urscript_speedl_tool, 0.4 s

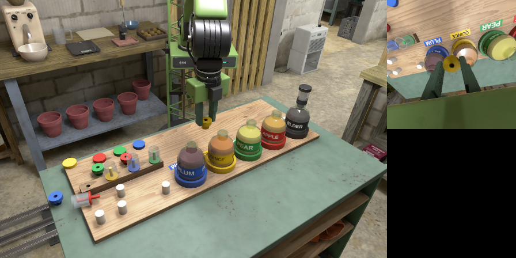R 45 474 709, -1 100 0, 84 0 54, 34. Base. Camera 638, 1 58 82, 100 -2 0

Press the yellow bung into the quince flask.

speedl(in_tool([-0.070, 0.082, 0.008, 0.00, 0.00, 0.00]), a=5)
rq_move(254)
set_base([0.000, 0.000, 0.000])
